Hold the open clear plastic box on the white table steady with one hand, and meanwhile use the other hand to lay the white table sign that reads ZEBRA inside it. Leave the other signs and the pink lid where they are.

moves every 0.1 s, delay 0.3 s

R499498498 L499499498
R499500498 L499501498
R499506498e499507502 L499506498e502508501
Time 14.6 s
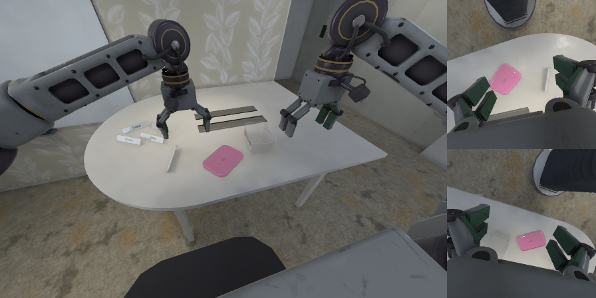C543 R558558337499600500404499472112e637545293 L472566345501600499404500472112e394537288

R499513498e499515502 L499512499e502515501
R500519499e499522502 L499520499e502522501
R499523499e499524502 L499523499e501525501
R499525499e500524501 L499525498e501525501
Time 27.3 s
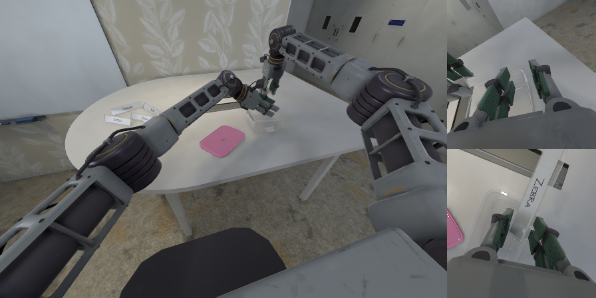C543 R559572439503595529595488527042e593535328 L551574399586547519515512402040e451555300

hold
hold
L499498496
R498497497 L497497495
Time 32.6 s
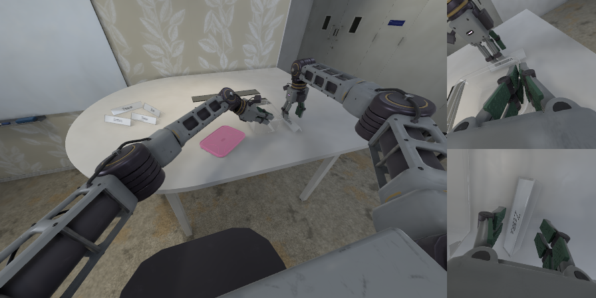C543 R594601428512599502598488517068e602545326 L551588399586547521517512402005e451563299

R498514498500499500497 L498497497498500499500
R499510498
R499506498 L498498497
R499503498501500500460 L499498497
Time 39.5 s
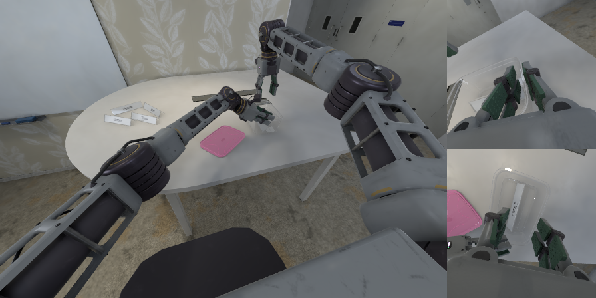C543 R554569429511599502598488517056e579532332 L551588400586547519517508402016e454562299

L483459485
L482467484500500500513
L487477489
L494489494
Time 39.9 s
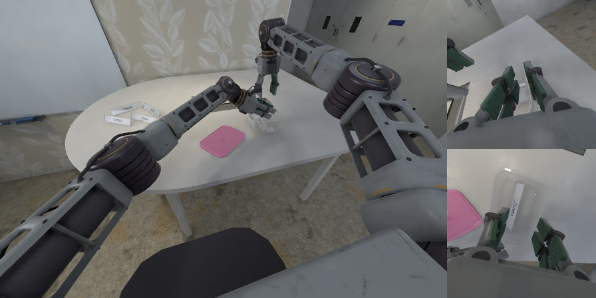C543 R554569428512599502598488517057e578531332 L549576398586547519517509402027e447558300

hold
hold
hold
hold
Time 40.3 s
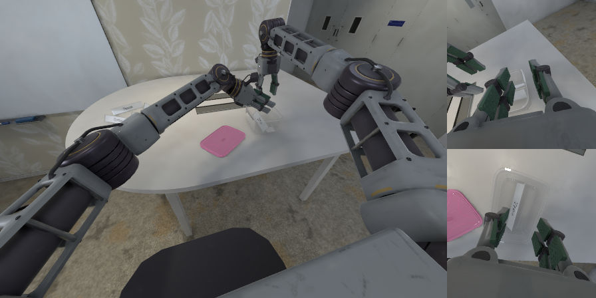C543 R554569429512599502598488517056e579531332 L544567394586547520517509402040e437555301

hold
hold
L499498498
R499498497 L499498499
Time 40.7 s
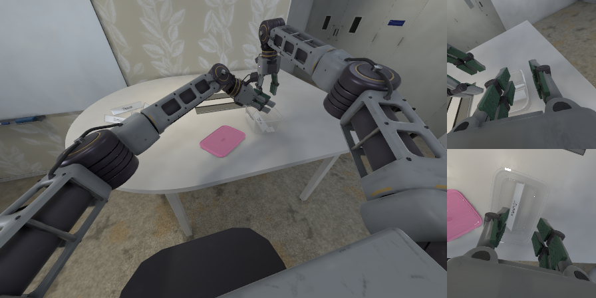C543 R554569429512599502598488517057e579531332 L544567394586547519517509402040e437555301

hold
hold
hold
hold
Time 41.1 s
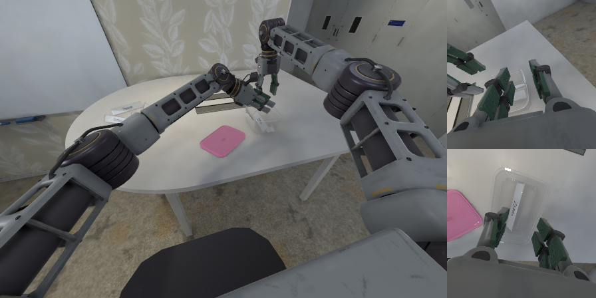C543 R554569428512599502598488517056e579531332 L544567394586547519517509402040e437555301

hold
hold
hold
hold
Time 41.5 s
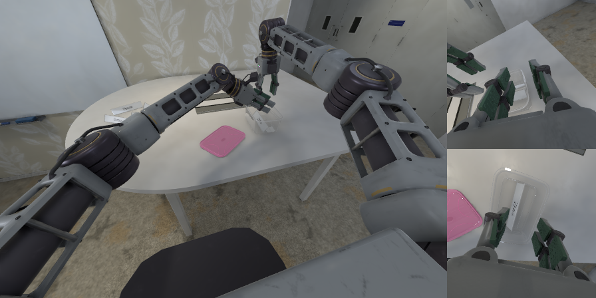C543 R554569428512599502598488517056e579531332 L544567394586547519517509402040e437555301

hold
hold
hold
hold
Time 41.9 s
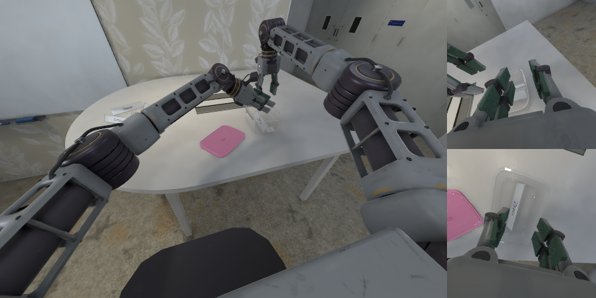C543 R554569428512599502598488517056e579531332 L544567394586547519517509402040e437555301

done
